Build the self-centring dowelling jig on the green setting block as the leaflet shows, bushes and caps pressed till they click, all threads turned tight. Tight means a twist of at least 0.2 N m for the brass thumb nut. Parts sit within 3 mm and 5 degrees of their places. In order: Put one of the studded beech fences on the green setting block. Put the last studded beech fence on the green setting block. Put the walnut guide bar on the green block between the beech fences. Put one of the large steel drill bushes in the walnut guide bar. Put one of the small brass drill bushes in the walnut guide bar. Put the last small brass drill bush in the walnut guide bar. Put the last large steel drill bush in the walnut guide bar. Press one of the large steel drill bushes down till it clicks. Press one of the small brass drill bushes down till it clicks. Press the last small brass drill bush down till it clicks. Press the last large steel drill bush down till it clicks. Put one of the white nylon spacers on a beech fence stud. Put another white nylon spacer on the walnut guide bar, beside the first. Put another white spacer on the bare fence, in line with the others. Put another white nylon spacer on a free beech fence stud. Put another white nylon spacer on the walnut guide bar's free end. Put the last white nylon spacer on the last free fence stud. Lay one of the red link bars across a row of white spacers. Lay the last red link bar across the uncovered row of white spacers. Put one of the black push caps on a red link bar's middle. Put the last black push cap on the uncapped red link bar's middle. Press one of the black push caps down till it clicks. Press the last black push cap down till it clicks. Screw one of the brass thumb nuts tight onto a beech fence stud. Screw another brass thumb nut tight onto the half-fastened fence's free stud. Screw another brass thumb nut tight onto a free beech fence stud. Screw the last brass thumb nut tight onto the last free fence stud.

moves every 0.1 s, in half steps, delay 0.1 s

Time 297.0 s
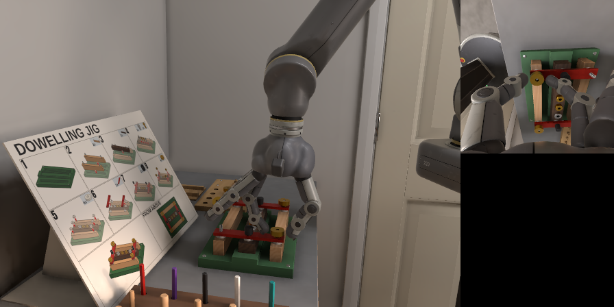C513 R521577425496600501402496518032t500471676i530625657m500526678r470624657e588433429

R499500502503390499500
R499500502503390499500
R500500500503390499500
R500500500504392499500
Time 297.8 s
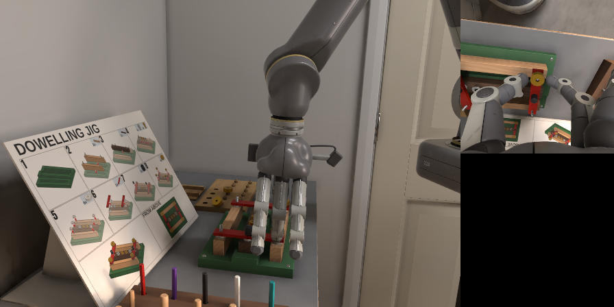C513 R521577425496600501497501400032t500471676i530625657m500526678r470625657e585433442

R500500500503390497500
R500500500504390499500
R502500501504390499500
R500500500503390499500
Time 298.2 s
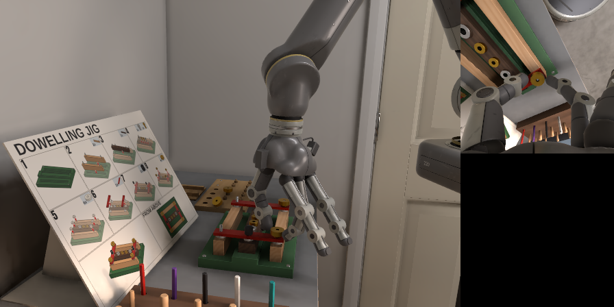C513 R521577425497600501574503432032t500471676i530625657m500526678r470625657e583433449

R500500500503398499500
R500500500502438501500
R500500500500480500500
hold
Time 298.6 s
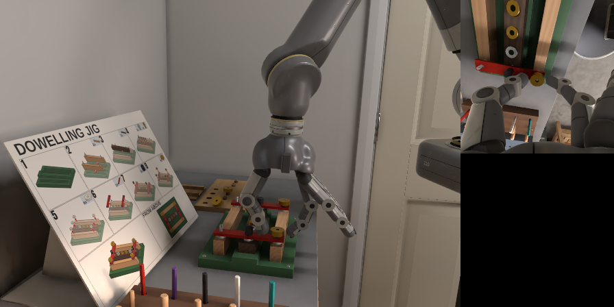C513 R521577425496600501600504496032t500471676i530625657m500526678r470625657e582434454

hold
R500500500500502500500t500505500m500496500
R501500498500504500500m500495500
R500500500500508500500t500505500m500495500
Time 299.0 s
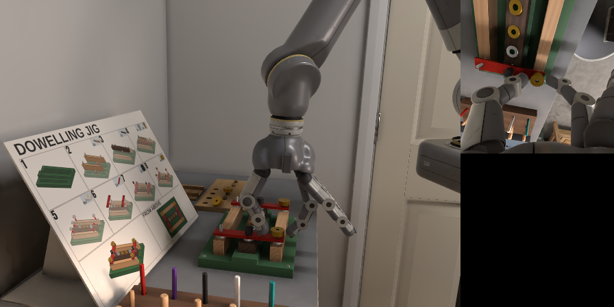C513 R521577425497600501600503497030t500472676i530625657m500526678r470625657e582434454

R500500500500516500500t500502499i500499501m500497499r500499501
R500500500497552501500t500503499i500496504m500496499r500494505
R500500500497592501500t500504499i500494505m500495499r500493506
R500498500497608501500r500492506
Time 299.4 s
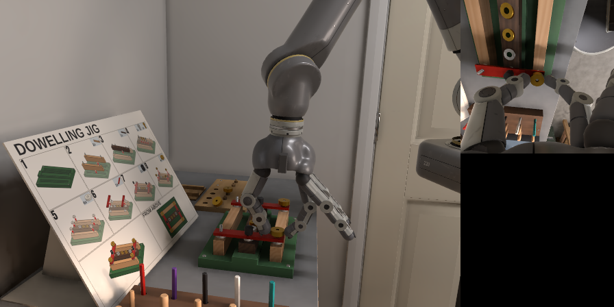C513 R521577425496600501594504467024t500476676i530623659m500522678r470622659e583433451

R500500500496612501500i500496503r500492506e510496465
R500500500496612501500m500495498r500493505
R500500500497610501500
R500500500497610501500r500497502
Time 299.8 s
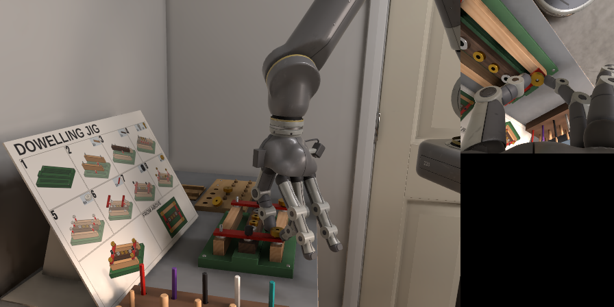C513 R521577425497600501546502411022t500476676i530614666m500522678r470614666e584433446

R499500502496610501500
R500500500496610501500
R500500500496612501500
R500500500497610501500
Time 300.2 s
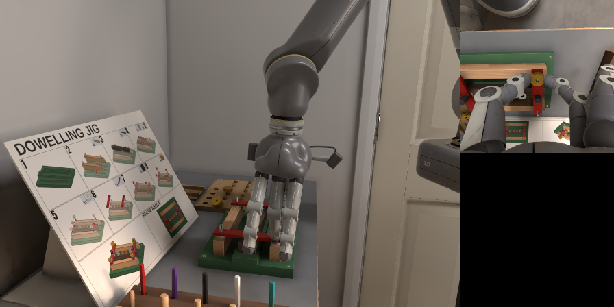C513 R521577425497600501463499407022t500477676i530613667m500521678r470611667e586433440

R502500501497610501500
R502500501496610501500
R500500500496610501500
R500500500497610501500
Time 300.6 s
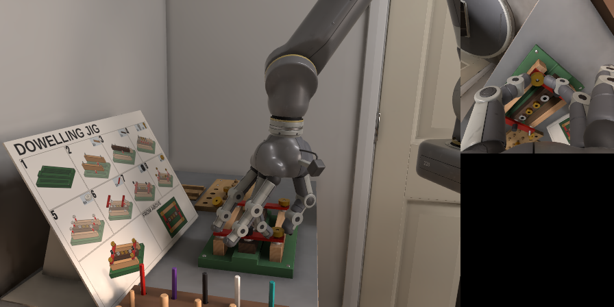C513 R521577425497600501405497468022t500477676i530613667m500522678r470611667e587433434

R500500500497612501500
R500500500497612501500e510506461
R500498500496610501500
R500500500497610503500
